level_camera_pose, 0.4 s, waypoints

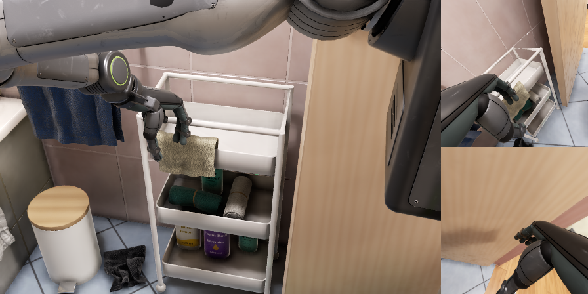R 866 575 664, 0 100 0, 28 0 96, 114, tips 18 -13 147, 25 124 148, 5 125 149, -15 125 145, -33 123 122. L -110 614 814, 7 100 -3, -57 1 -82, 53, tips 18 -20 148, 28 -91 150, 8 -91 149, -12 -48 79, -26 -46 71. Camera 1254, 0 61 80, 100 0 0
R717644416500600500528500596114t500500500i500500500m500500500r500500500l500500500 L473654453507600497443501418053t500500500i500500500m500500500r500500500l500500500

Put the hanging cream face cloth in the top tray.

L476639465501600491461492408053l501500499
